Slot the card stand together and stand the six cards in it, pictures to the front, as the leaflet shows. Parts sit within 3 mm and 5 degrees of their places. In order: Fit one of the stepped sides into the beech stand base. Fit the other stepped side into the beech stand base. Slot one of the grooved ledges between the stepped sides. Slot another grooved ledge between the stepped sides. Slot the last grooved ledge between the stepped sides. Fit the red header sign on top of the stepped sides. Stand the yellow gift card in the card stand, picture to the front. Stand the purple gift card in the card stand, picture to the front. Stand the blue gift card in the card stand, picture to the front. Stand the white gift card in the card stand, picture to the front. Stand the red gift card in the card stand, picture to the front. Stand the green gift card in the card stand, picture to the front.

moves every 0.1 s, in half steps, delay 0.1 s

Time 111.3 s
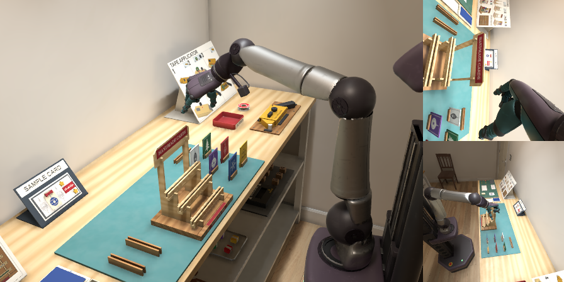C528 R486625542484584552407504464057t515497625i515594627m506543574r490540565l479539559e573587458

R588556576497450503500
R589568574499450501500t500501499i500504498e428520564
R593578570500452503500i500504498e432526576
R594588560499456501500i500504498e442528580
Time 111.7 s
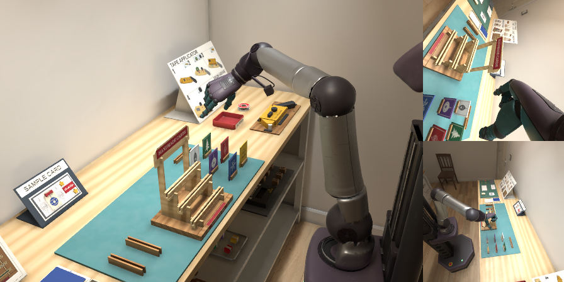C528 R499634553469584544420502440054t515499624i515593627m506543574r490540566l478539560e565589465

R597594551499460501500t500503501i500506499e455530584
R597598543499462501500t500508501i500501500m500500498r500500498l500500498
R596600540499464501500t500501500i500504498m501500500r500500499l501500500
R592598536499464501500i500502499r500501500
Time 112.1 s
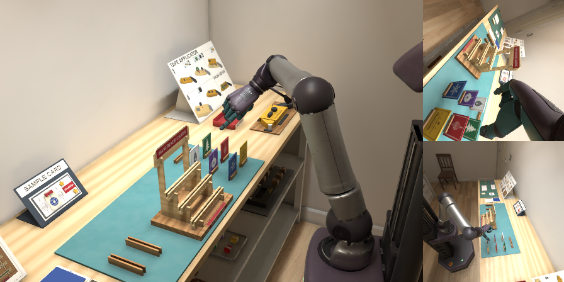C528 R514649561459584536435501424050t515504625i515595627m506543574r490540565l478539559e557593478

R585592535499468501500m500500501r500500501l500500501e508530589
R572576528500472500500t500498500e524522577
R556558522500480500500i500504498e534516561
R537536513500486500500i500506498e527510539
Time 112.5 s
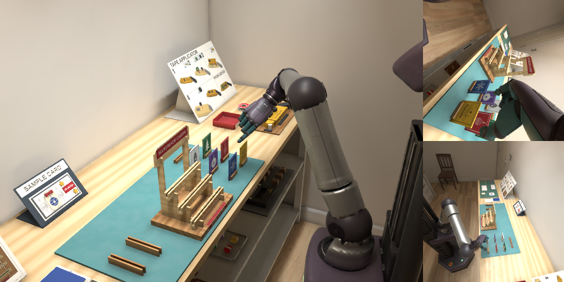C528 R527664567453584528449500414052t515501624i515593627m506543574r490540566l478539560e556598492

R520520505t500505500i500504499m500500499r500500499l501500499e521504522
Rt499500500i500505498m500501500r499500500l501500500e513500509
Rt500499500i500503498m500501500r499500500
Ri500503498m500500501r500500501
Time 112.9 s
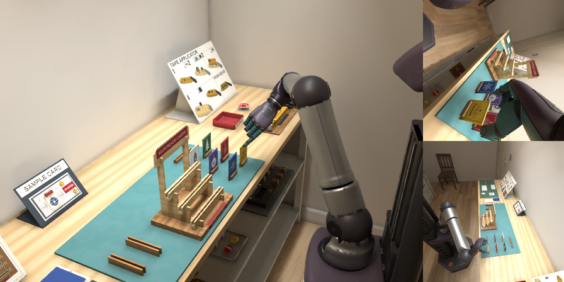C528 R530667568452584526453500412051t515502625i515594627m506544574r490540566l479539559e560599496

Ri500504498
Ri500504498
Ri500504498
Rt500502500i500506498m500500499r500500499
Rt500507501i500502500m500500497r500500498l500500498
Rt500509501i500499500r500500497l500500497
Rm500500497r500500497l501500497
Rm500500497r500500497l501500497
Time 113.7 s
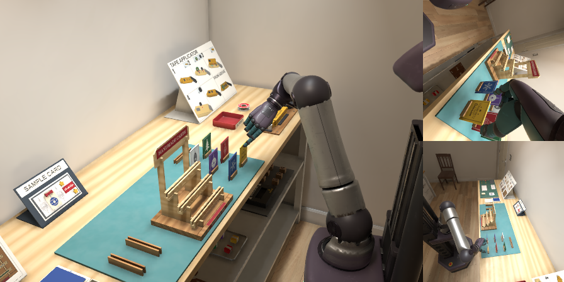C528 R530667568452584526453500412048t515505625i515594627m506544572r490540565l479539558e560599496

Rt500492499i500503498m500500503r500500502l500500502
hold
Ri500502498
R501500496t500500499i500501500m500500501
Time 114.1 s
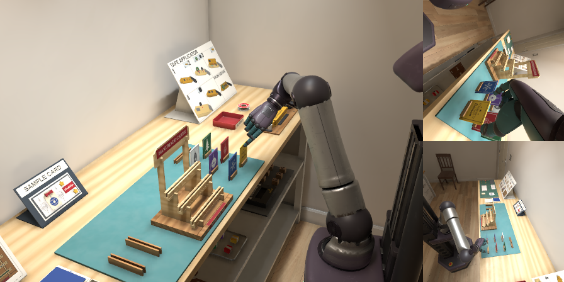C528 R530667568452584526453500412050t515503625i515594626m506543573r490540565l479539558e560599496

Rt500499500i500499500
hold
R501498499
hold
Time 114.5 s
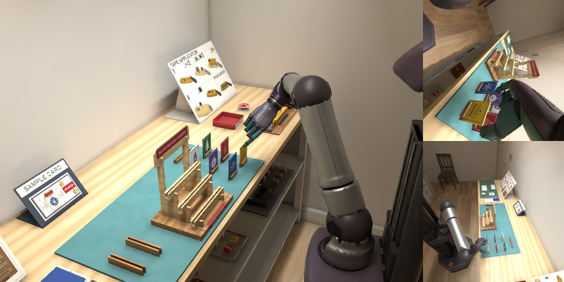C528 R530667567452584526453500412053t515500625i516593625m506544574r490540566l479539559e560599496

R496506502
R489520503e506504511
R479534508e505508518
R476544511e501512523
R476542511
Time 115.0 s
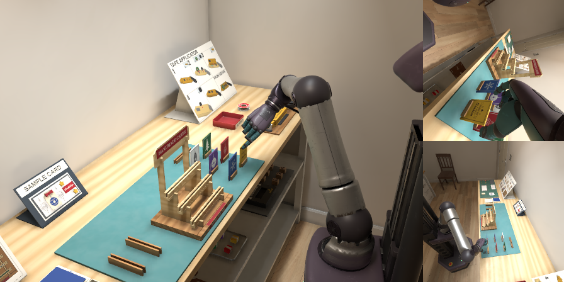C528 R528671568452584526453500412053t515500625i516593625m506544574r490540566l479539559e561599497

R481536509
R487524505
R493514502
hold
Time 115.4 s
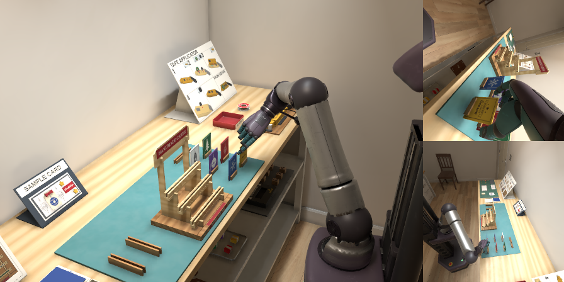C528 R525677570452584526453500412053t515500625i516593625m506544574r490540566l479539559e560601501

hold
Rt500511500i500488500
hold
Rt500510500i500489500
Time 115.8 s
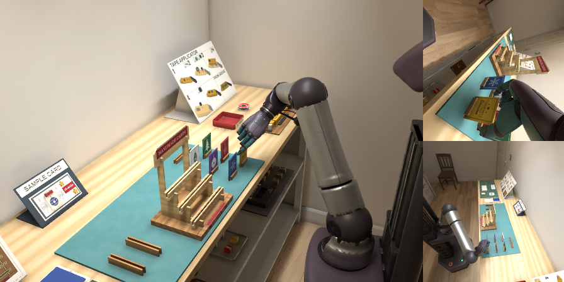C528 R524677570452584526453500412046t515505625i515587626m506544574r490540566l479539559e560602501

Rt500498500i499500500
Rt500502500i500496500m500500498r500500499l500500499
Rm500500497r500500498l500500498
Rm500500497r500500497l501500497
Rt500504500m500500497r500500497
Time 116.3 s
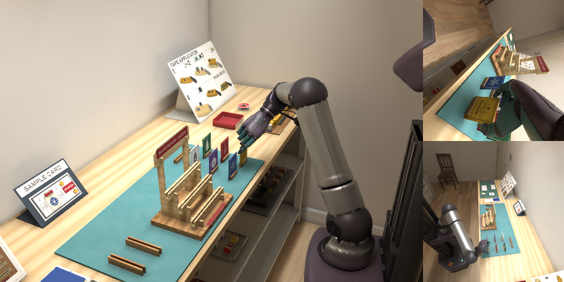C528 R524677570452584526453500412042t515507625i515584626m506544573r490540565l478539558e560602501

Rm500500497r500501498l500501498
Rr500501498
Ri500496500m500500498
hold
R501494499
R503476497
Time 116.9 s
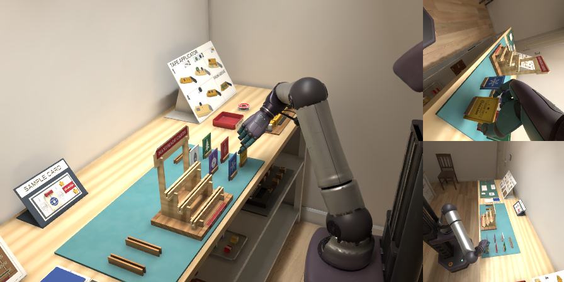C528 R525677570452584526453500412042t515507625i515584626m506544568r490541561l478540555e560602501

R502454491
R506442462
R507442428
R500448394
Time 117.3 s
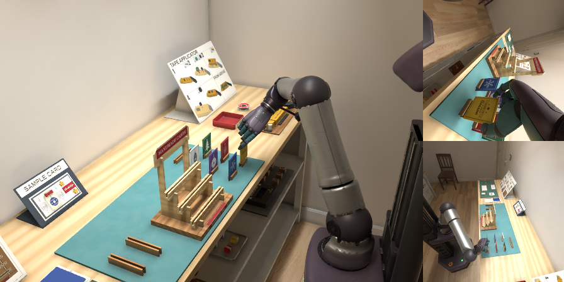C528 R525671568452584526453500412042t515507625i515584626m506544568r490541561l478540555e561600498

R488452377
R467454371
R447456375
R432456380
